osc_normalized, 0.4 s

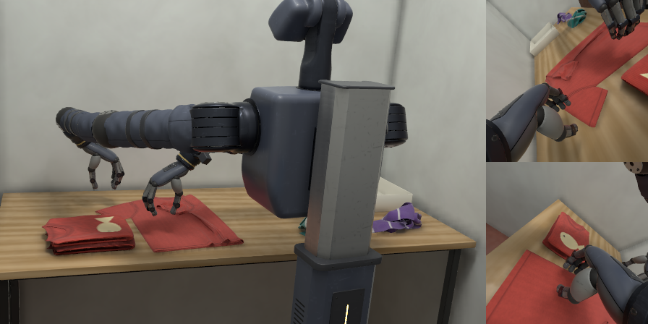R 378 235 78, 0 0 -100, 12 99 0, 36, tips 15 22 124, 21 72 125, 4 72 125, -13 73 122, -28 75 109. L 630 344 82, 0 0 -100, 10 99 0, 40, tips 15 -19 125, 21 -74 126, 4 -74 125, -13 -75 121, -28 -77 109. Base. Camera -1074 692 610, 88 -41 -24, -41 -91 7

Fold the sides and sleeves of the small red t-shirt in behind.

[-0.345, 0.144, -0.072, -0.004, -0.006, 0.115, 0.25, 0.000, 0.000, 0.000, 0.000, 0.000, 0.000, 0.000, 0.000, 0.000, 0.000, 0.000, 0.000, 0.000, 0.000, 0.000, 0.000, 0.000, 0.000, 0.000, 0.000, 0.000, 0.17, 0.000, 0.000, 0.000, 0.000, 0.000, 0.000, 0.000, 0.000, 0.000, 0.000, 0.000, 0.000, 0.000, 0.000, 0.000, 0.000, 0.000, 0.000]
